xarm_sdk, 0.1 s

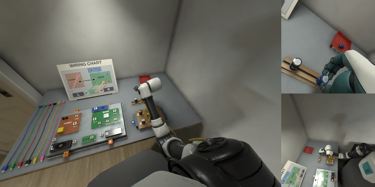R 506 -288 99, 1 0 -100, 97 -25 1, 13, tips 15 31 124, 24 61 125, 6 58 125, -10 42 56, -22 42 51. Base. Head -25 45. Camera 74 -37 636, 63 -30 -72, -42 -91 1
arm.set_servo_cartesian([506.3, -288.3, 99.4, 179.5, 0.0, 75.8])
arm.set_gripper_position(115)
arm.move_thumb(15.2, 31.1, 124.2)
arm.move_index(24.1, 60.6, 124.9)
arm.move_middle(6.2, 57.6, 125.4)
arm.move_ring(-10.1, 42.4, 55.9)
arm.move_little(-21.9, 41.7, 51.0)
base.move(0.0, 0.0, 0.0)
head.move(-25.0, 44.9)

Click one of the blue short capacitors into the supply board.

arm.set_servo_cartesian([489.0, -290.4, 104.9, 179.5, -0.4, 97.8])
arm.set_gripper_position(1)
arm.move_thumb(16.6, 53.8, 116.2)
arm.move_index(22.2, 50.3, 121.4)
arm.move_middle(5.5, 45.7, 119.4)
arm.move_ring(-10.1, 43.0, 55.8)
arm.move_little(-21.4, 41.5, 51.1)
